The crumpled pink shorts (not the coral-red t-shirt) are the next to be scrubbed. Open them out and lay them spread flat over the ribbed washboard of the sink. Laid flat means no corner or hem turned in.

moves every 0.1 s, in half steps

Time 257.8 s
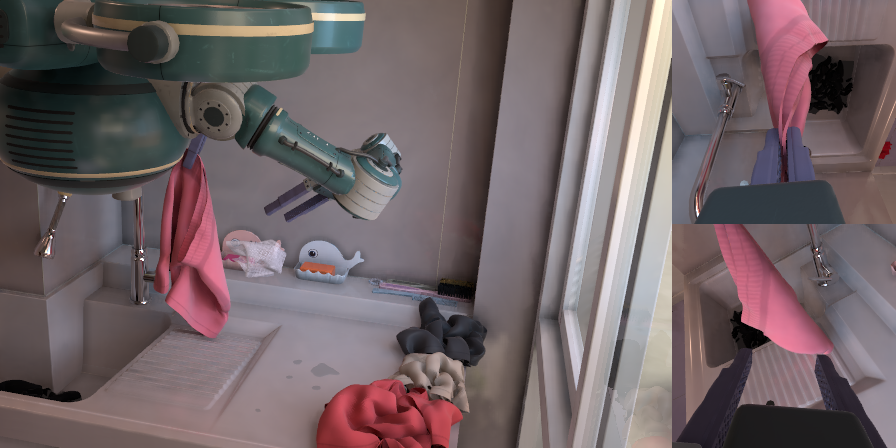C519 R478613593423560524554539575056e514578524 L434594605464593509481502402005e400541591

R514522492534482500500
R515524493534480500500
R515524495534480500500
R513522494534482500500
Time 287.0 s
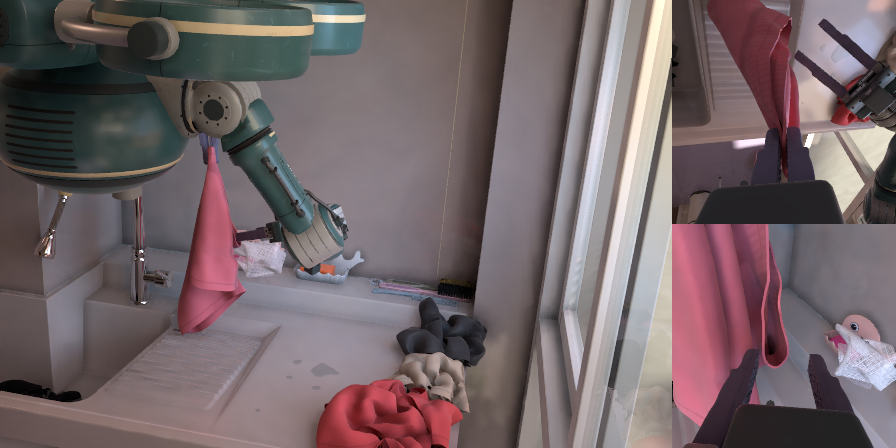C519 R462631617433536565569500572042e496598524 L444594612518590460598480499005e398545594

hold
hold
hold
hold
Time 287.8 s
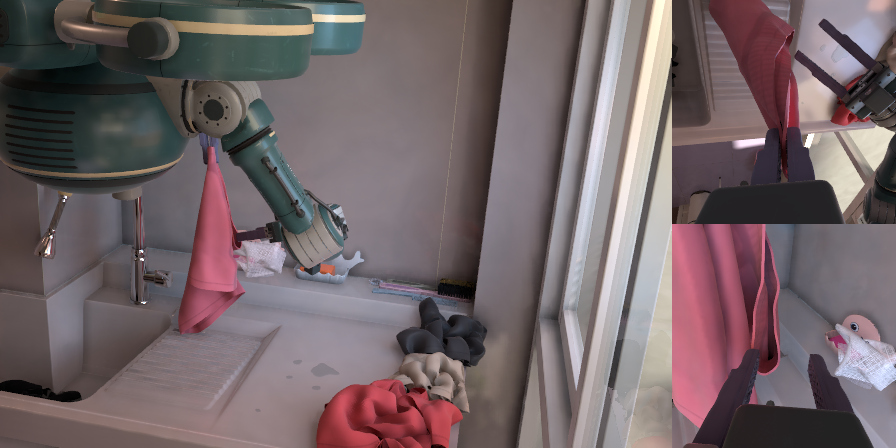C519 R462631617433536565569500572042e496598524 L444594612518590460598480499005e398545594

hold
hold
hold
hold
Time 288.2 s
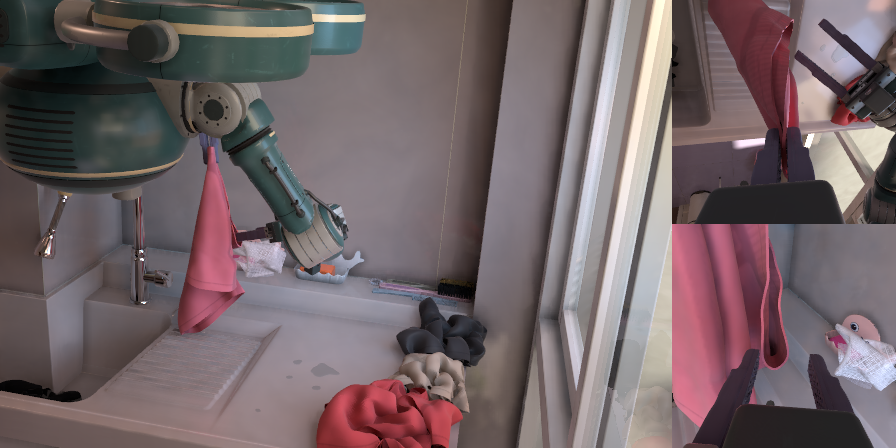C519 R462631617433536565569500572042e496598524 L444594612518590460598480499005e398545594

hold
hold
hold
hold
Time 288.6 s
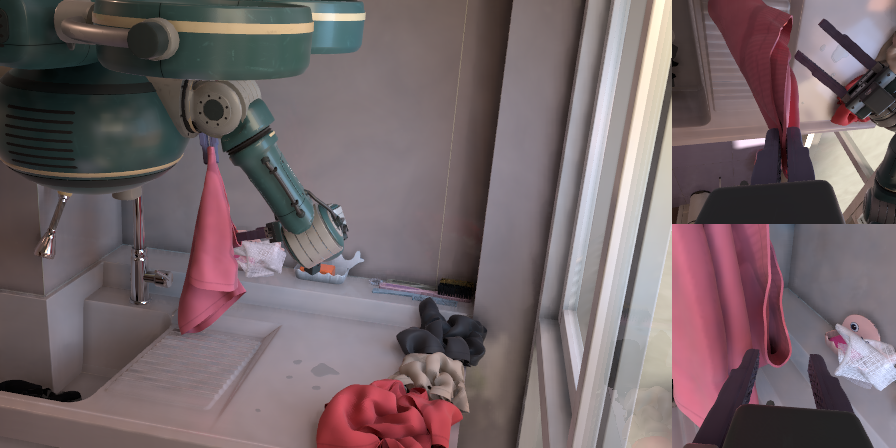C519 R462631617433536565569500572042e496598524 L444594612518590460598480499005e398545594

hold
hold
hold
hold
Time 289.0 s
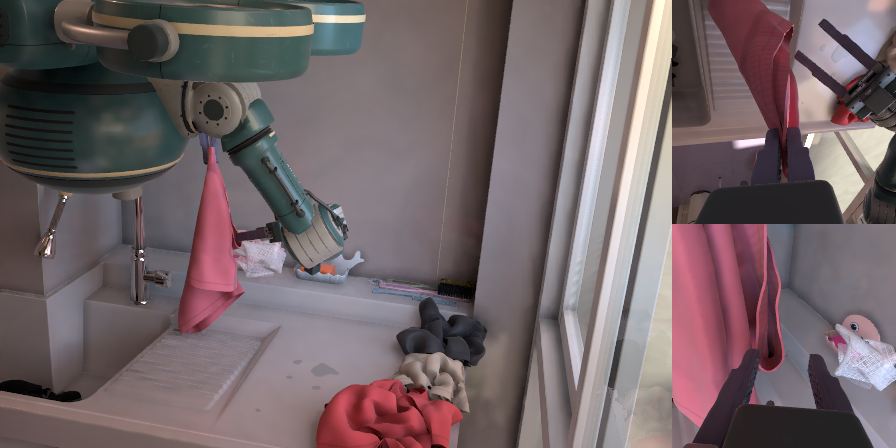C519 R462631617433536565569500572042e496598524 L444594612518590460598480499005e398545594

hold
hold
hold
hold
hold
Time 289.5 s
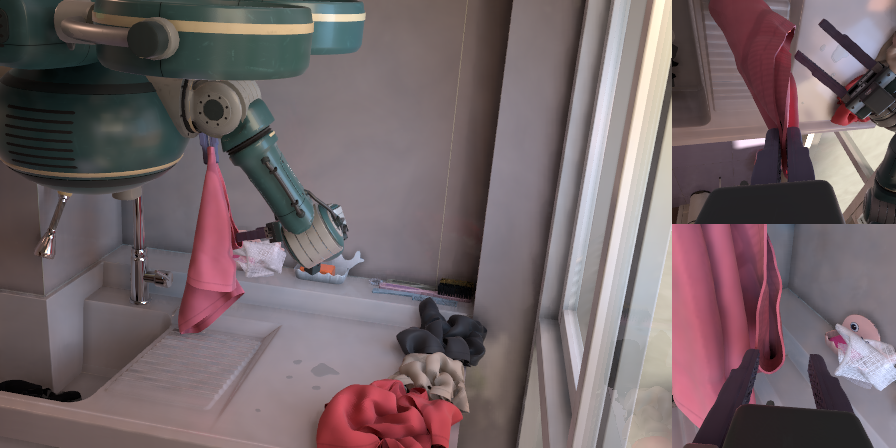C519 R462631617433536565569500572042e496598524 L444594612518590460598480499005e398545594

hold
R500500500500500500505
R497500501
R497498501500500500510
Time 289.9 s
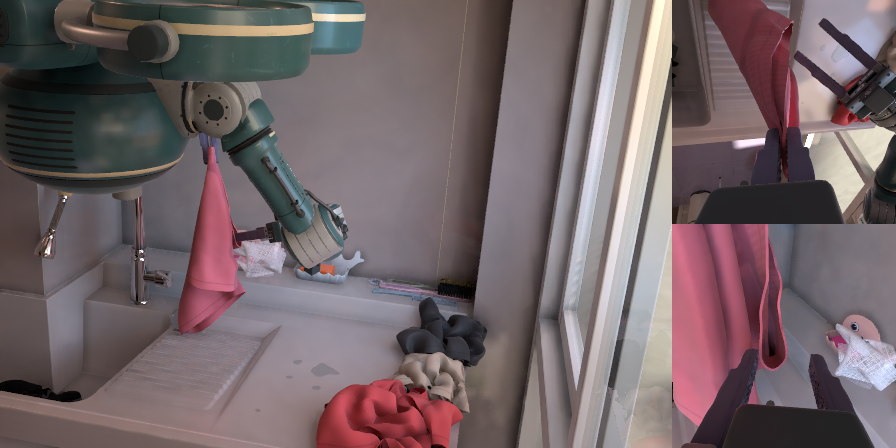C519 R462631617433536565569500572048e496598524 L444594612518590460598480499005e398545594

R496498500
R495498502500500500504
R492500505
R488502510
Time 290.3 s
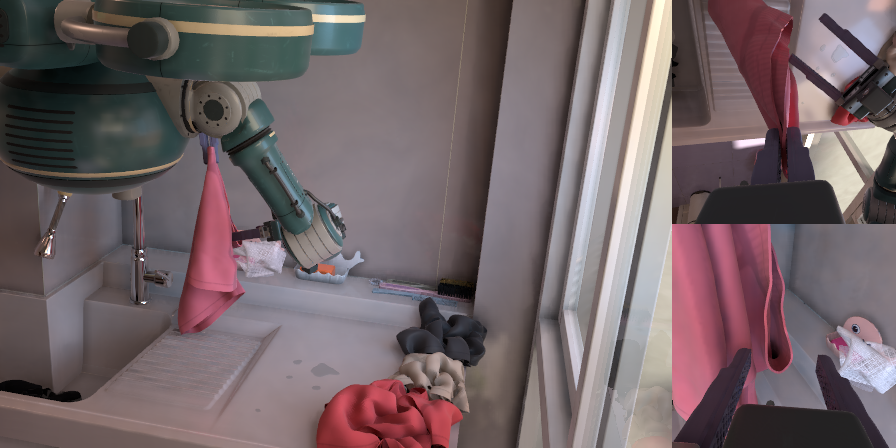C519 R461631617433536565569500572056e495598524 L444594612518590460598480499005e398545594

R484508515
R480510518
R478512524
R476512523
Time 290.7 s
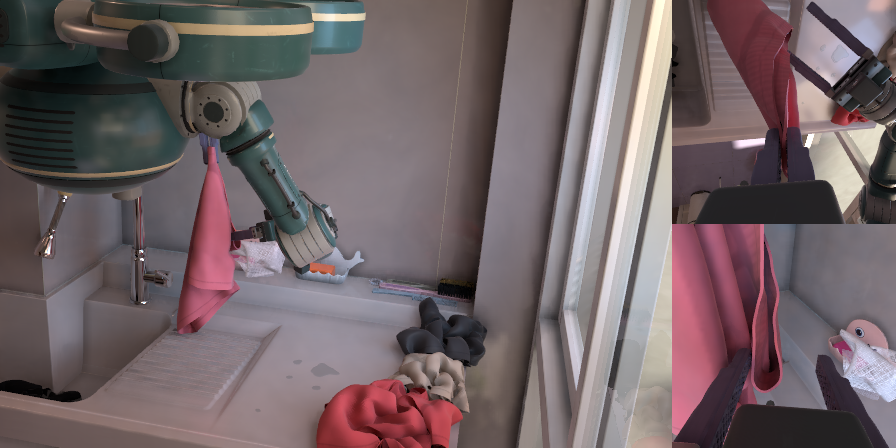C519 R457633621433536565569500572056e493599528 L444594612518590460598480499005e398545594

R479512522
R483510517
R487506512
R493504506
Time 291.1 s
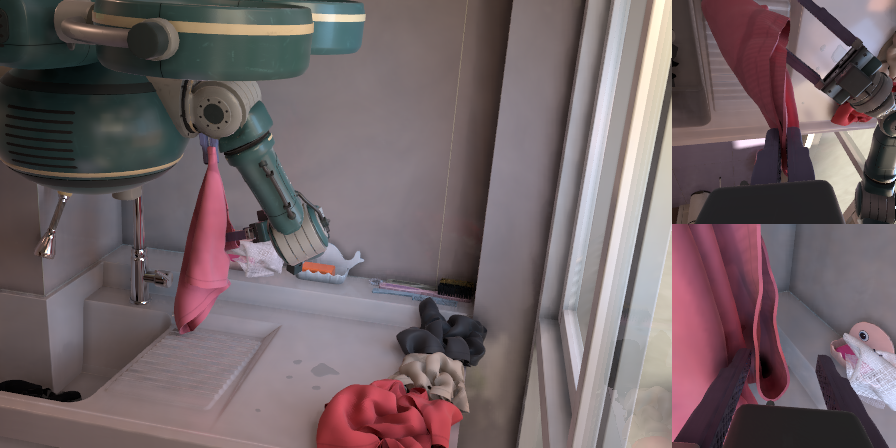C519 R453635624433536565569500572056e490600532 L444594612518590460598480499005e398545594

hold
hold
hold
hold
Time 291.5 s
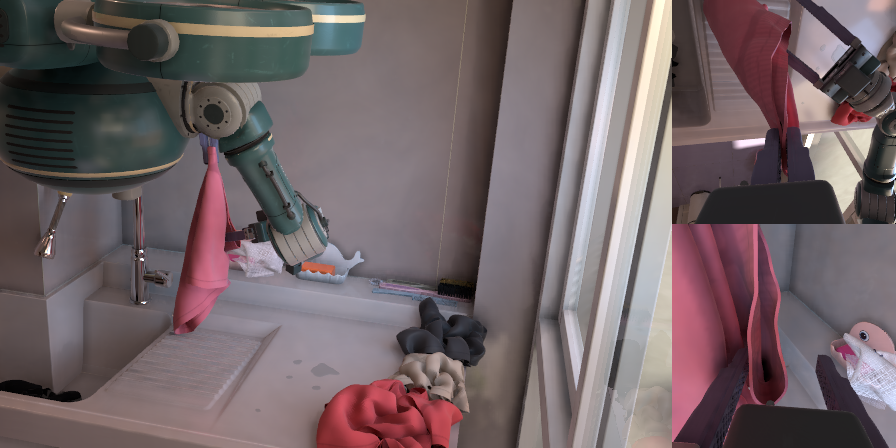C519 R453635625433536565569500572056e490600532 L444594612518590460598480499005e398545594

hold
hold
hold
hold
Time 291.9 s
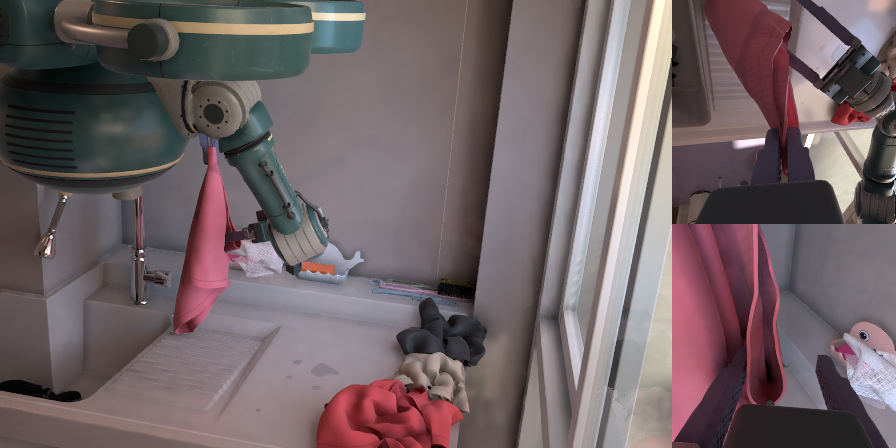C519 R453635625433536565569500572056e490600532 L444594612518590460598480499005e398545594

hold
hold
hold
hold
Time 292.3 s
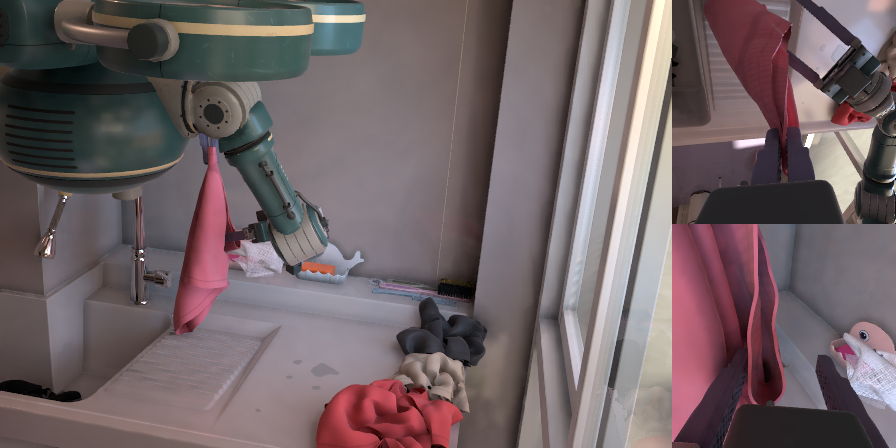C519 R453635625433536565569500572056e490600532 L444594612518590460598480499005e398545594

hold
hold
hold
hold
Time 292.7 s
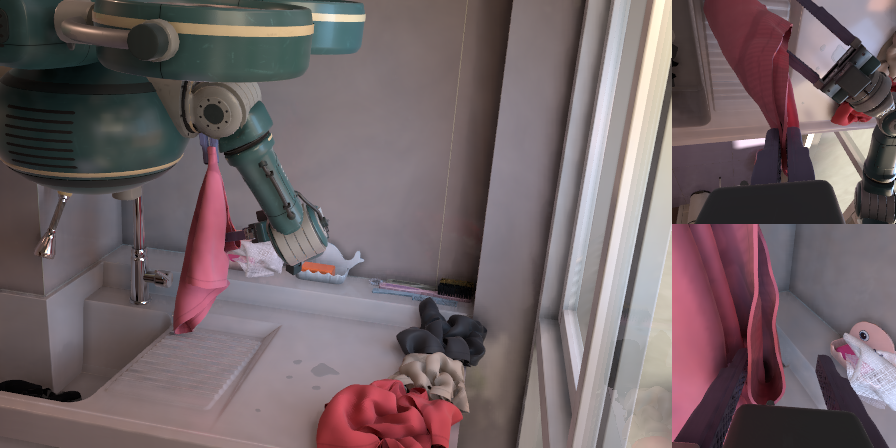C519 R453635625433536565569500572056e490600532 L444594612518590460598480499005e398545594

hold
hold
hold
hold
R500500500500500500460
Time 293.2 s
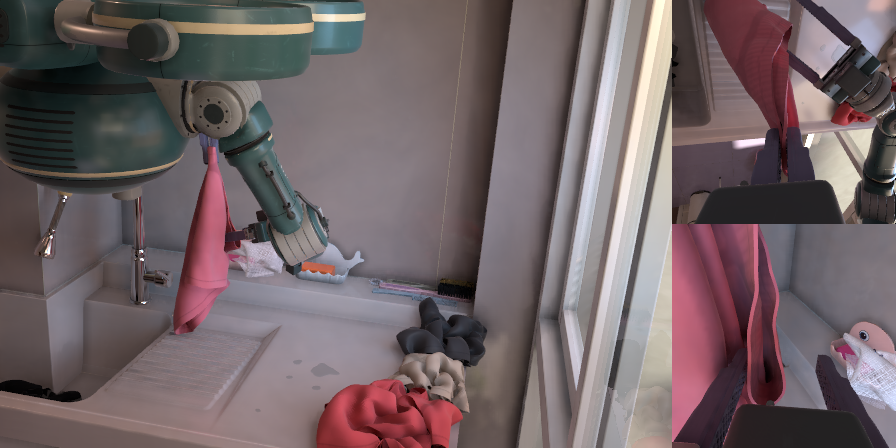C519 R453635625433536565569500572056e490600532 L444594612518590460598480499005e398545594

R500500500500500500460
R500500500500500500460
hold
R499500502500500500460
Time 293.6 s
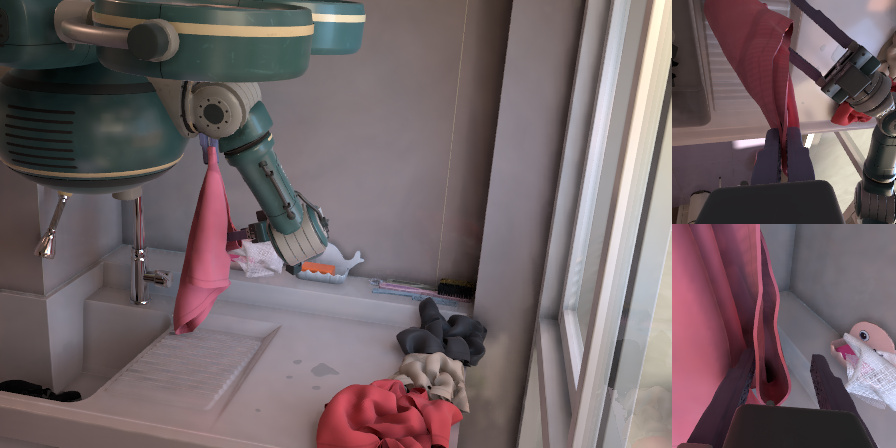C519 R453635625433536565569500572042e490600532 L444594612518590460598480499005e398545594

R499500502500500500460
R500500500500500500467
hold
hold
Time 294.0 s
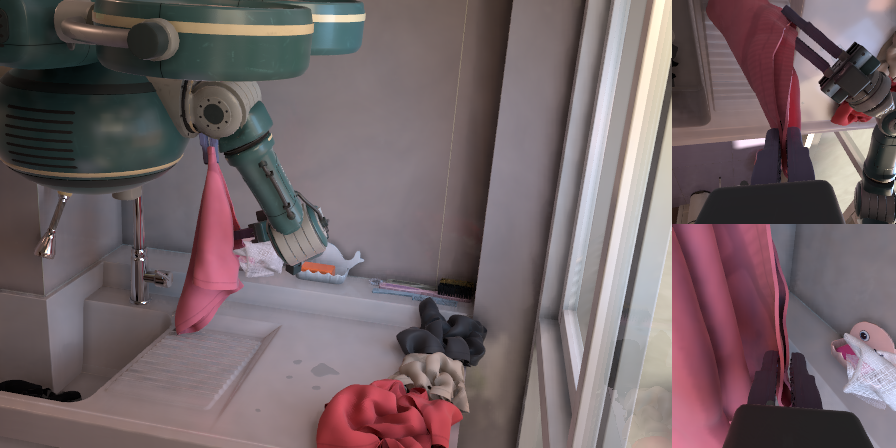C519 R453635625433536565569500572006e490600532 L444594612518590460598480499005e398545594

hold
hold
hold
hold
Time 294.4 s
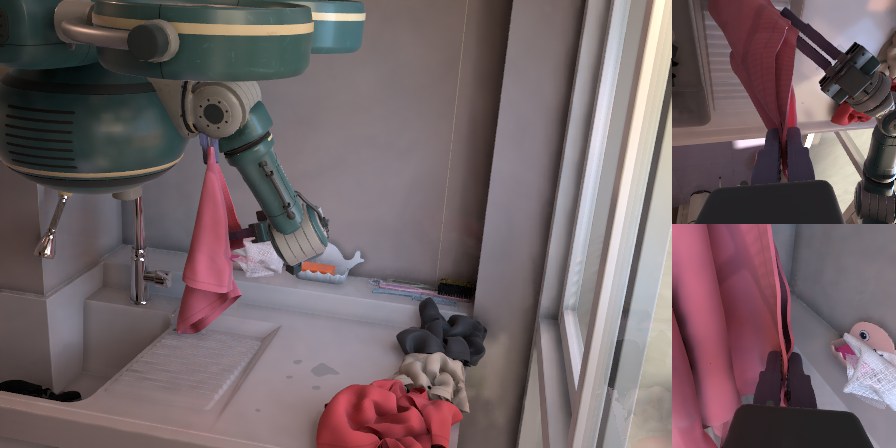C519 R453635625433536565569500572004e490600532 L444594612518590460598480499005e398545594

R503500499499498497500 L501500503503504499500
R506498496498498495500 L500500504505508498500
R513494494493496491500 L498502506508514497500
R517490489490492486500 L496504505511520494500
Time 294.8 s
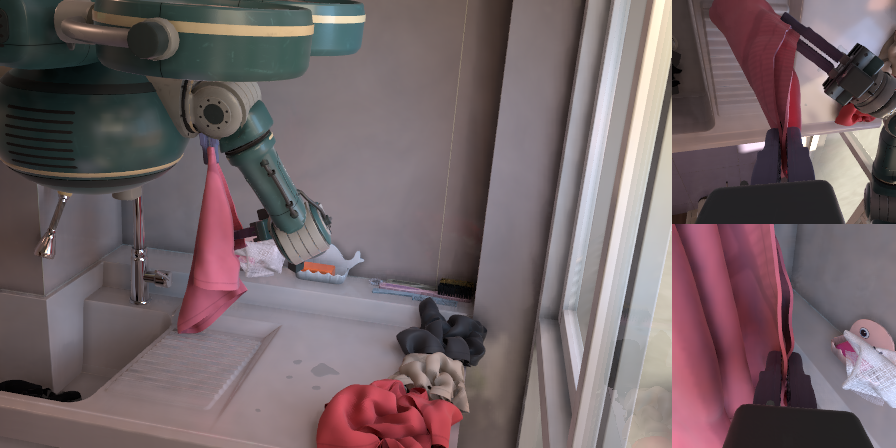C519 R454634624433540563568499573004e492599532 L444594612517591462598479494005e397545594

R522488487490490481500 L494506504514526492500
R525488484486488480500 L492506505516530491500
R528486483486488480500 L492506505517534489500
R528484483487488478500 L492506505517534489500
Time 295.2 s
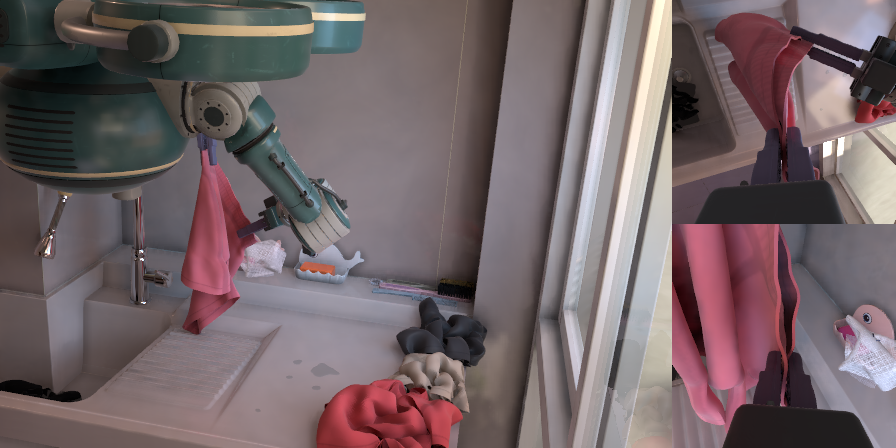C519 R459632621435554554563497578004e499594533 L442595613515594469593476472005e391548598

R526486482487490478500 L492508503516534491500
R528486483485488477500 L492506505518534492500
R528486483485488477500 L492506505518532492500
R530484484485488477500 L492506505518532492500
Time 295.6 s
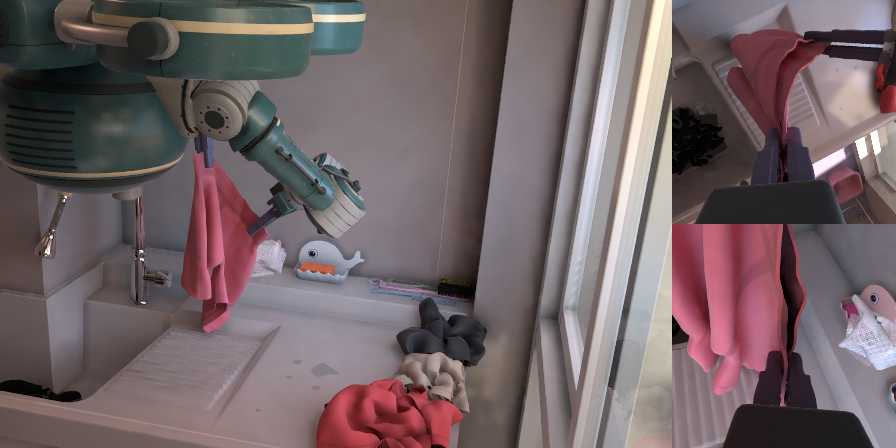C519 R465629617441568543556496583004e504588536 L441597614515596477582475448005e385549600

R529484481487490478500 L492508505516532491500
R531484482487490478500 L493506506516534491500
R528484483487488478500 L493506506518534492500e472500506
R525484486487488478500 L493506506518534492500
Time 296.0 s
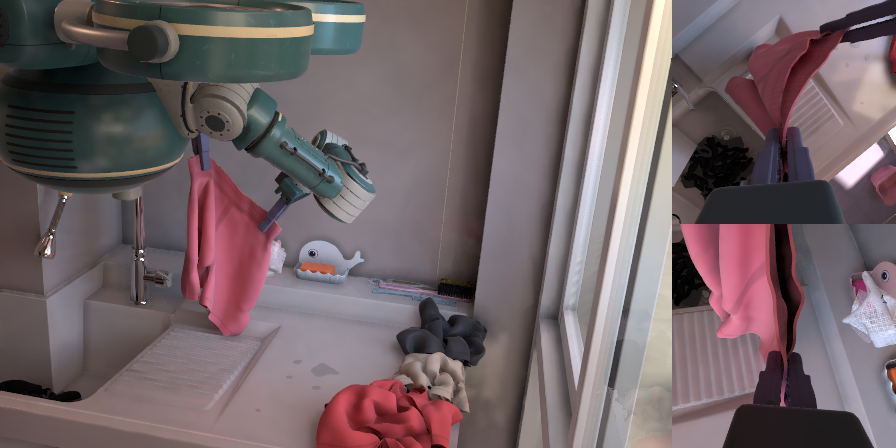C519 R471626614450580533549495587004e507583539 L439599615516598485566478428005e380551601

R522482487488490474500 L493508506517534494500
R519482490491492473500 L493510506517534496500
R515480493494492472500 L493512506516534498500
R513478494495492473500 L493512506516534498500
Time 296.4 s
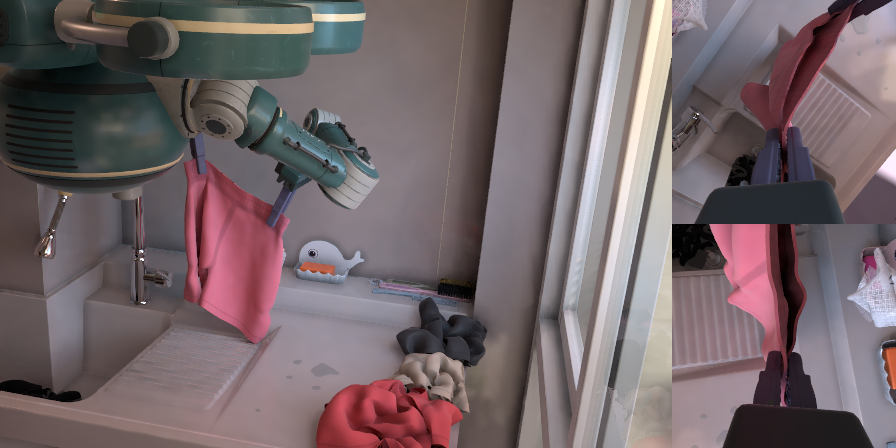C519 R475622611464590524543493590004e508579544 L438601617517598493546486413005e377552602

R513478494495492473500 L494512504516536498500
R512478496495492473500 L494512504518536498500
R512478496496492471500 L493514506518536498500
R510476495496492471500 L493512506516534498500
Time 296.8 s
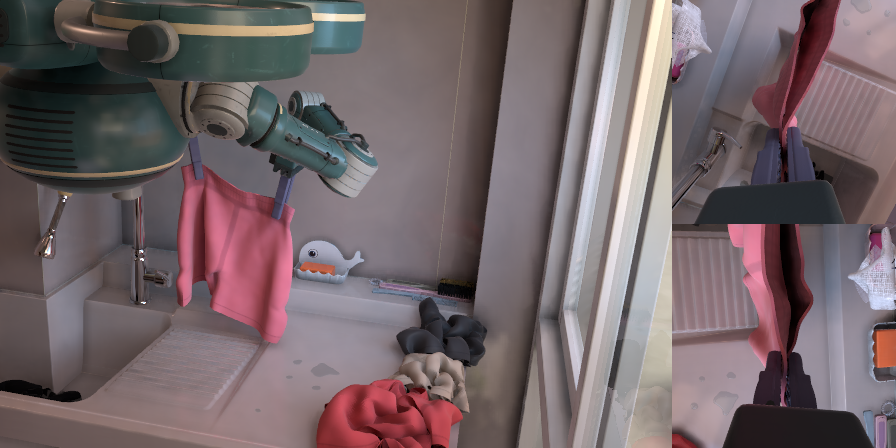C519 R477618610482596520536488592004e508575549 L437603618517599500523496403005e374553603

R513476494494492472500 L493512506515534499500
R513476494494494472500 L494512504517534500500
R512476496495494473500e496472528 L494512504518534498500
R512476496496492471500e499466525 L495512507516536498500
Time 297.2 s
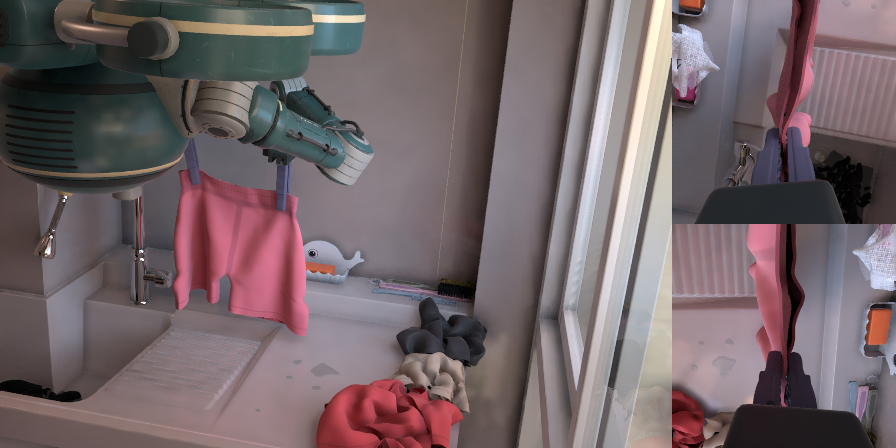C519 R480613609500599516529484594004e506571554 L435606618519598507500508400005e370555603

R512478496495492473500e500464523 L495510507513532499500
R510480495496494477500e497468520 L496510505513528499500
R508486497498496484500e499476513 L497508503511520500500
R505490498499498491500e499482508 L497504501506512500500
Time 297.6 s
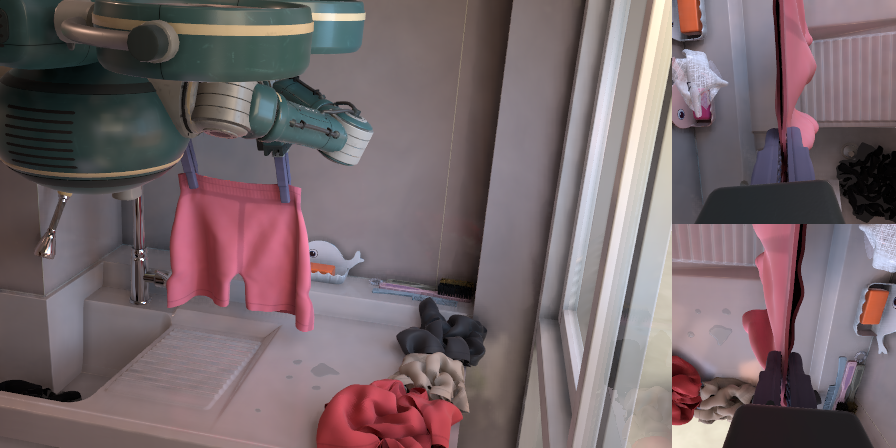C519 R482609608515598514523483596004e506565558 L435608620522597512480517403005e367556603

L498502499503506499500
hold
hold
L499498502
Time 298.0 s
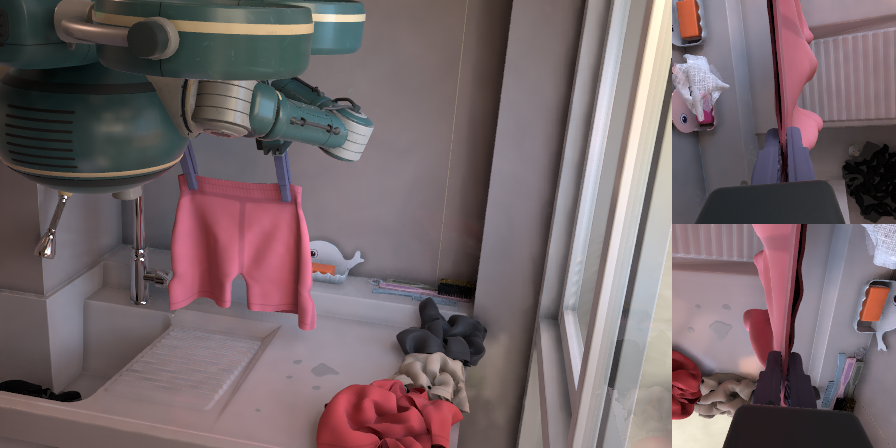C519 R482609608517598514522483596004e506564558 L435609619523597512478518404005e366556603

hold
hold
hold
hold
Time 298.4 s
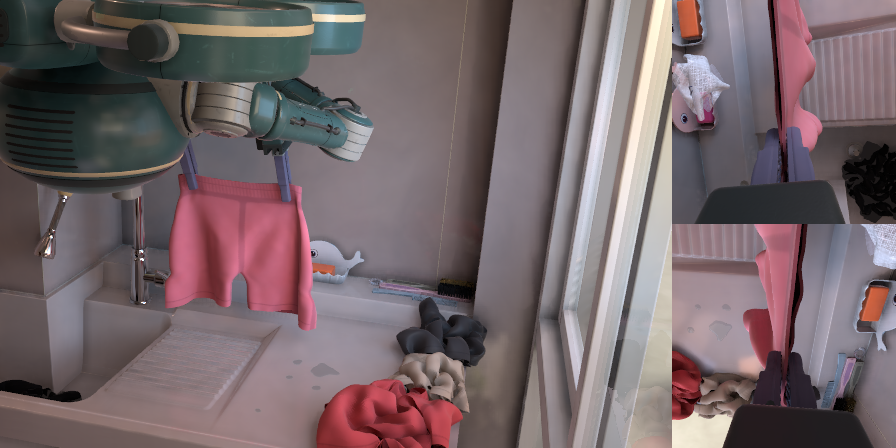C519 R482609608517598514522483596004e506564558 L435608620523597512478518404005e366556603

hold
hold
hold
hold
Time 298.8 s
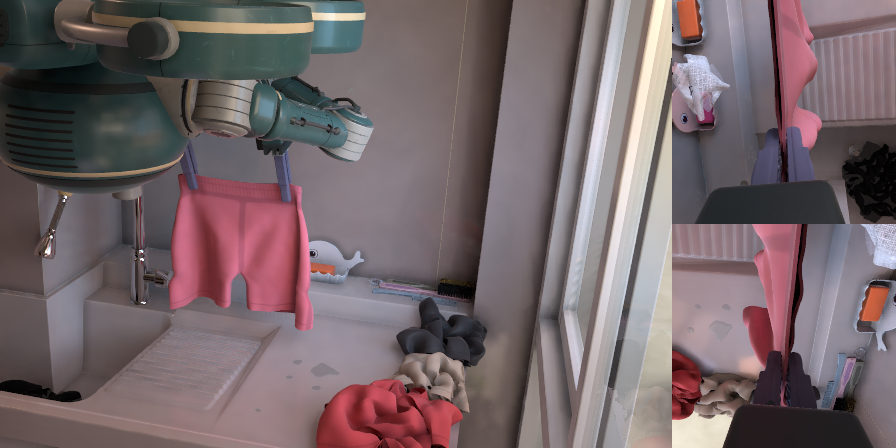C519 R482609608517598514522483596004e506564558 L435608620523597513478518404005e366556603

hold
hold
hold
hold
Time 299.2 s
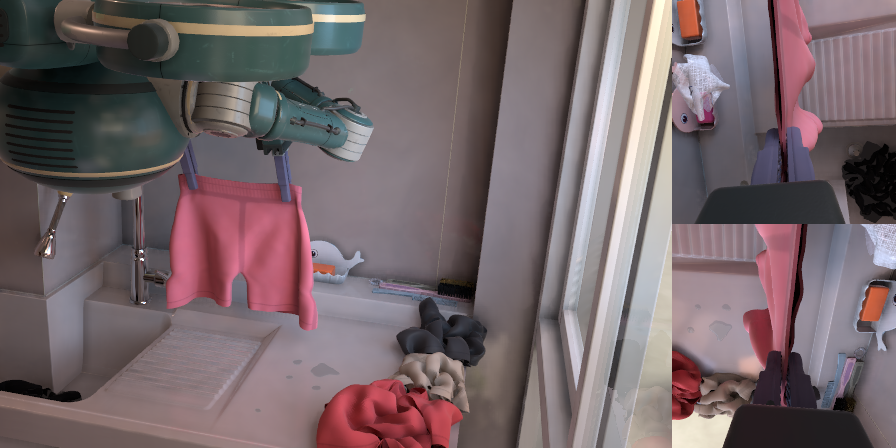C519 R482609608517598514522483596004e506564558 L435608620523597513478518404005e366556603

hold
hold
hold
hold
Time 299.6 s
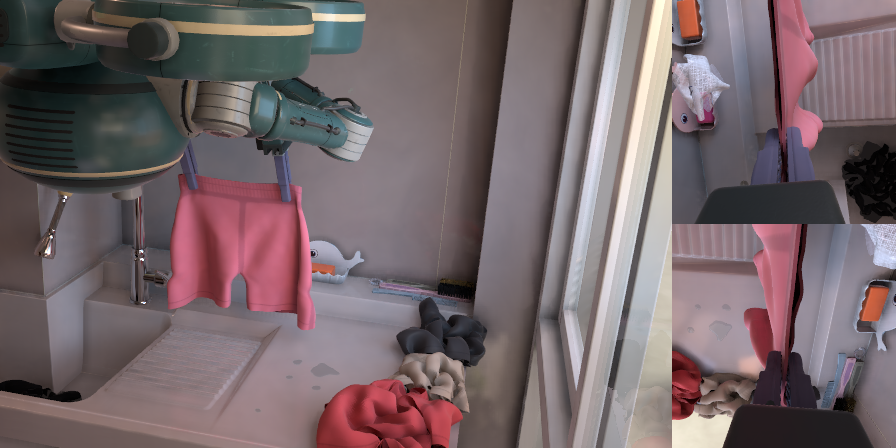C519 R482609608517598514522483596004e506564558 L435608620523597513478518404005e366556603

hold
hold
hold
hold
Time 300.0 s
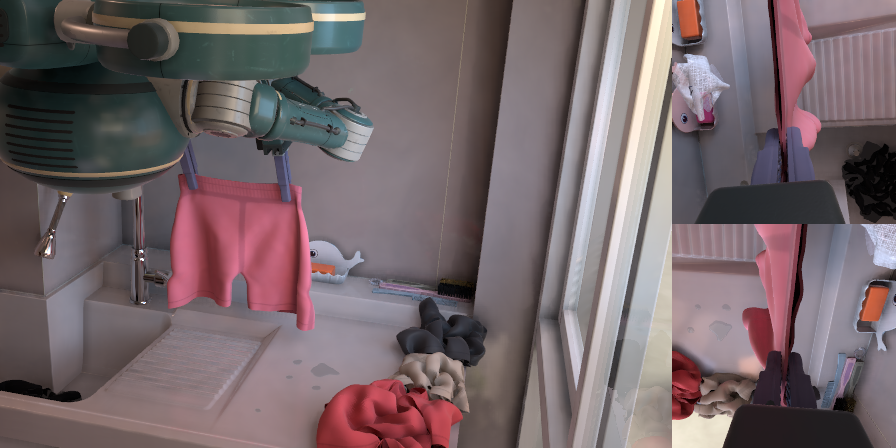C519 R482609608517598514522483596004e506564558 L435608620523597513478518404005e366556603

hold
hold
hold
hold
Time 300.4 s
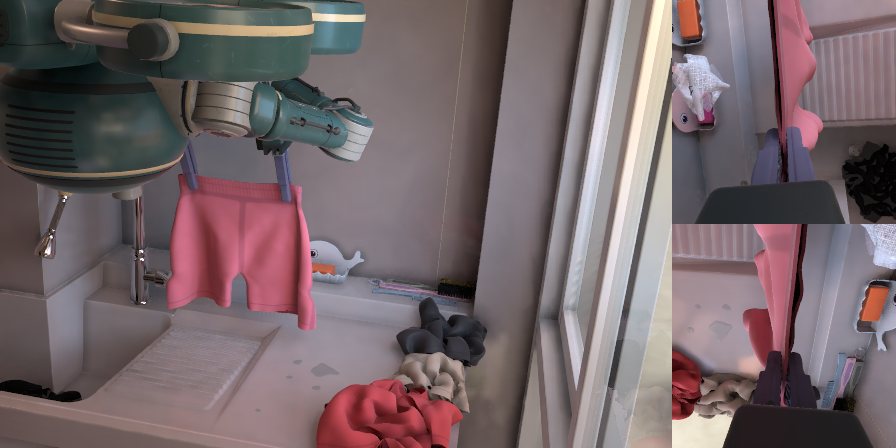C519 R482609608517598514522483596004e506564558 L435608620523597513478518404005e366556603

hold
hold
R500508496496498499500 L498508495497500503500
R497522486490498498500e499498502 L494522487492500503500
R493542474482500502500e502496501 L490542475485500507500
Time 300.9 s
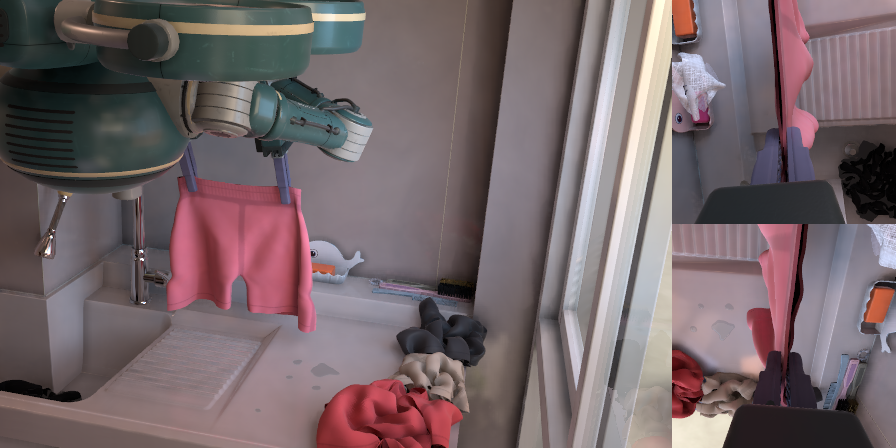C519 R482611607517598511521485597004e506564559 L434610618522597510478515404005e367557603

R493558463478500502500e502496501 L485558462479500509500
R490572449475500503500e500512496 L481572448477500510500
R487582437478500502500 L480580439477500509500
R485582428482500502500 L480582430483500506500
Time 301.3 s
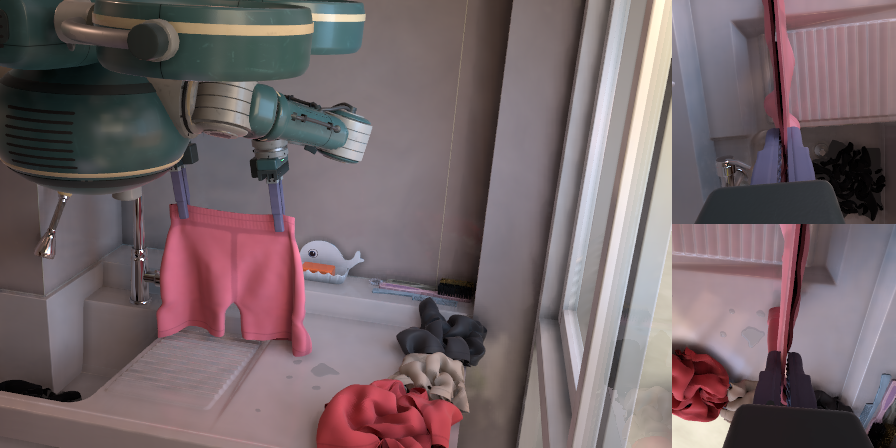C519 R479624598515599496522500598004e506566558 L431624609516599496478500402005e367564601

R485582422489500500500 L480582424490500505500e483540487
R484578419496500500500 L479578421
R482578418499500502500 L479576419500500500500
R482578418501500503500 L480576417503500499500
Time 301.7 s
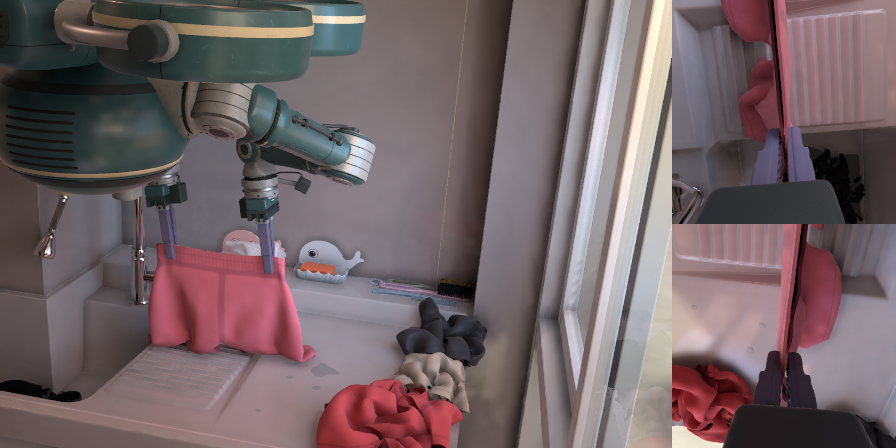C519 R476640583514599492522504598004e508574550 L427640594514599492478495403005e364573598

R484576419503500503500 L481576420503500497500
R485576422507500503500 L482576423506500496500
R484576423510500502500 L482574425507500494500
R484576425513500501500 L483574427511500494500
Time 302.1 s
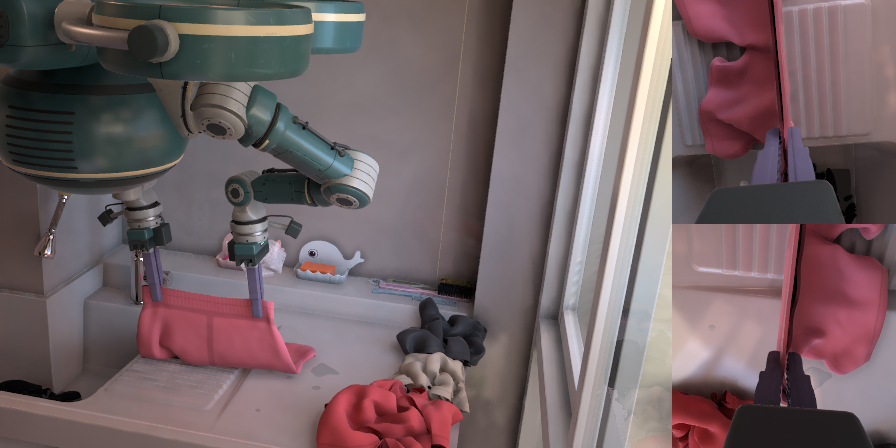C519 R472656567513599497521500598004e509580540 L424655578517598496478500402005e361583592

R486574430516500502500 L483574433515500493500
R486572435521500502500 L486572437520500493500
R487568439526500499500 L485568439524500492500
R489558444527500497500 L486558446526502493500
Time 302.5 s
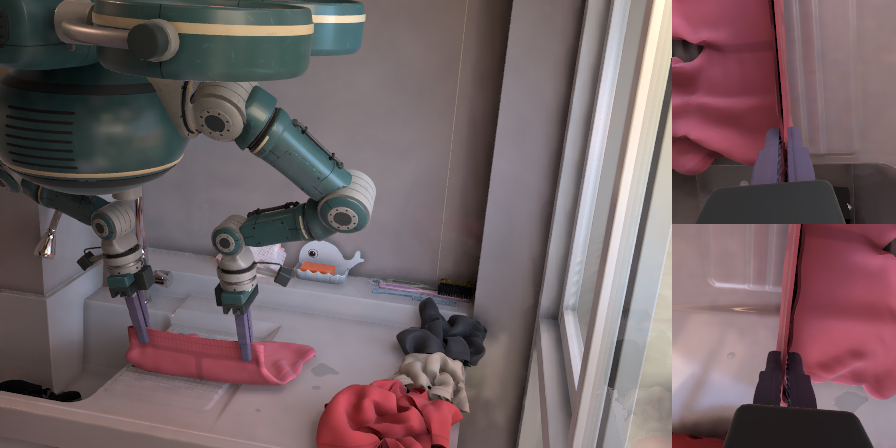C519 R469670554512599510521487597004e508586530 L421670565522597508478513403005e359594582

R490550447529500498500 L488550448527502491500
R491538451529498498500 L490538453527500491500
R489528455529498498500 L489528455527500491500
R491518462524498498500 L493518463524500492500
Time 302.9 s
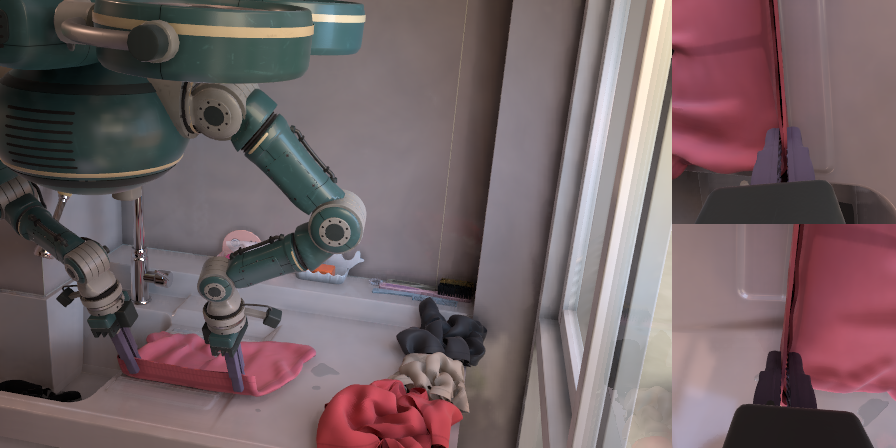C519 R467678545514595529520469593004e504591520 L419678555528593525479531407005e359602569

R492512471520500497500 L494510472520500493500
R495506479516500498500 L497504480514500497500
R494502487 L496502488510500497500
R498500493504500500500
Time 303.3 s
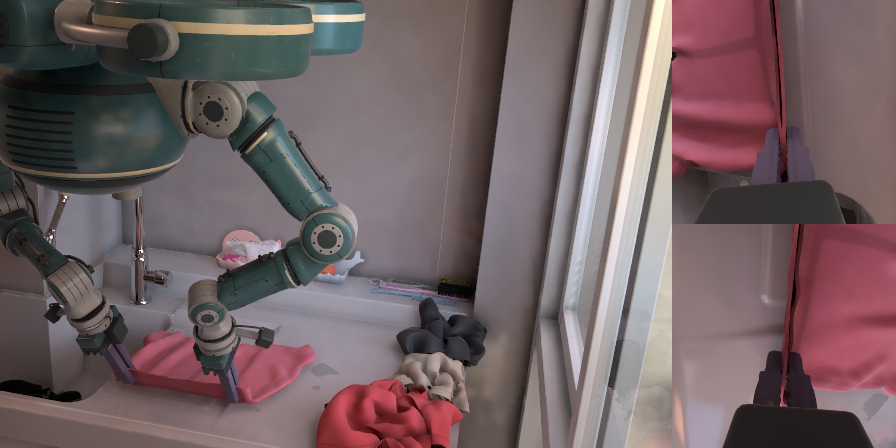C519 R465680540515591539520459589004e502593515 L418680551531589534480541411005e360605563

hold
hold
hold
hold
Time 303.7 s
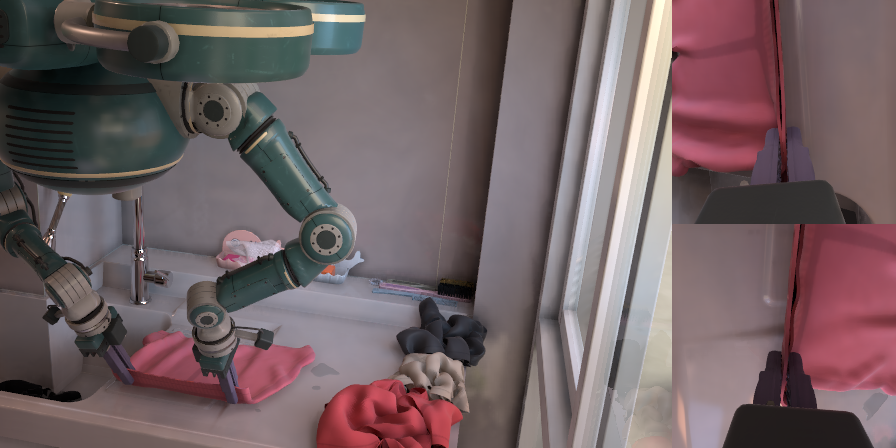C519 R465680540515591540520458589004e502593515 L418680551531588535480542411005e360605562

hold
hold
R501500498500500500508 L501500498502500501507
hold
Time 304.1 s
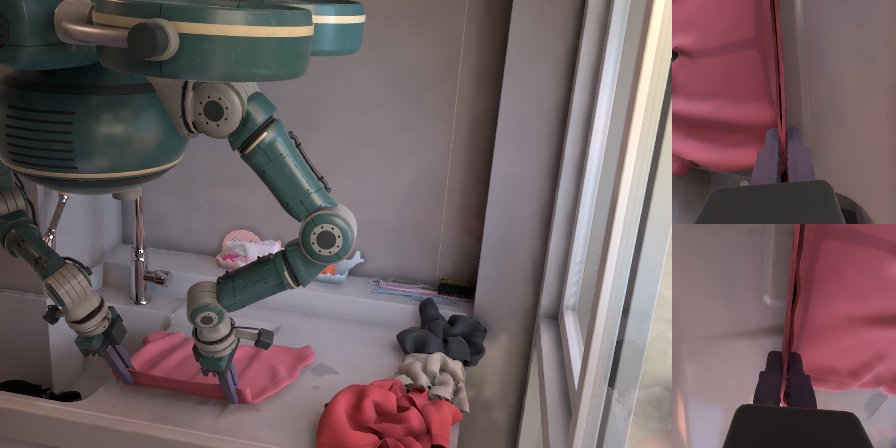C519 R465680540515591540520458589004e502593515 L418680551531588535480542411005e360605562

R501500498500502500510 L501500498500500500510
R500500500500502500505 L498500499500500500506
R500500500502500501506 L498500499500500500512
R500498500
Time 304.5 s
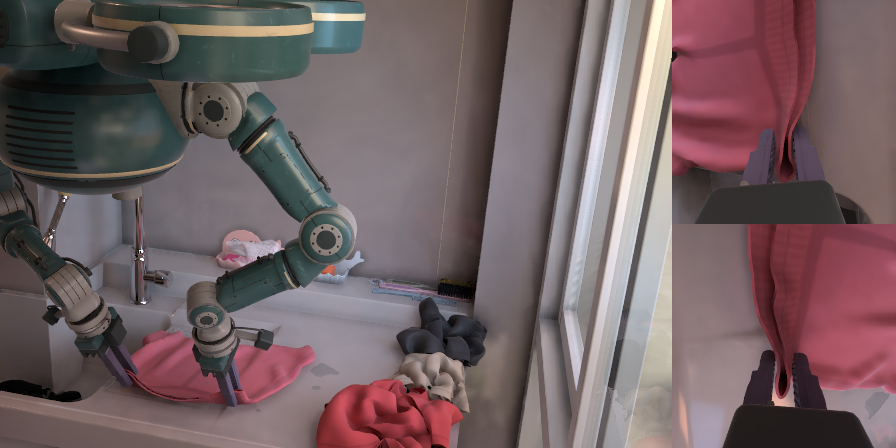C519 R465680540515591540520458588012e502593514 L418680551531588535480542412015e360605562

R500496496500500500516 L500496496502500501513
R499490491 L497490490
R500482483500502500510 L493480485500500500512e499500502
R504470474 L486470480
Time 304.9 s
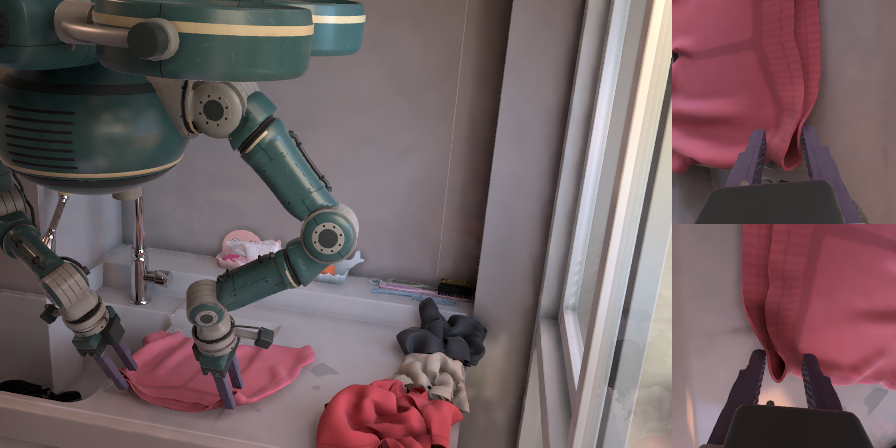C519 R465678538515591540521458588031e502592513 L417678549531588536480543412031e359605562

R514458469499500502506 L476460480499500502506
R531448469497498503500 L464450482498500506500
R552444475497498503511 L452444497495498507511
R572440480494498504500 L440440511495496509500
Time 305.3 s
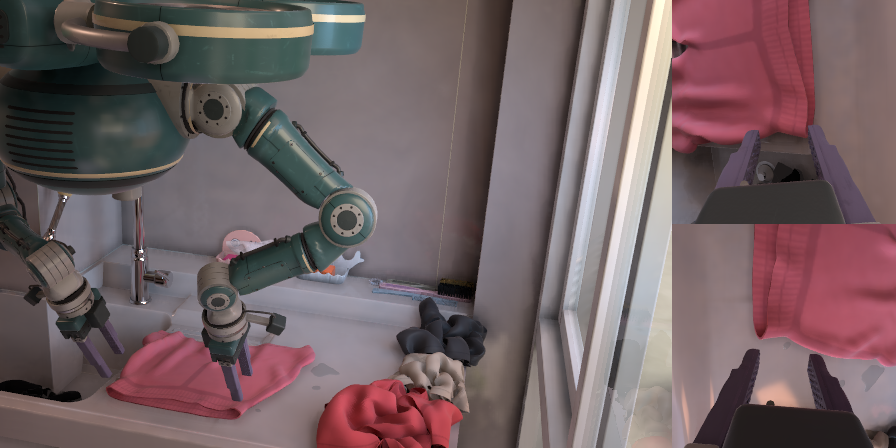C519 R471668532513591538521460589046e510583510 L410668546528590534479540411045e354604563

R580440486493498506511 L435442518495496509511
R579444489493498506500 L438446521495498509500e439474513
R565456493496500505503 L448456519496498509504e448476508
R544470496497500503500 L463470514
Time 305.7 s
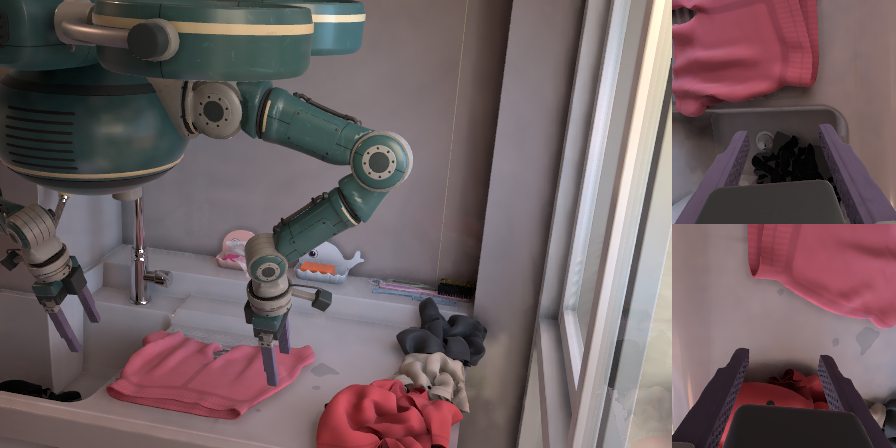C519 R486657529509593534521464591060e519561507 L398657549522593530479535409060e342599567

R525484497 L479484509499498504500
R511494498
L497498501
hold
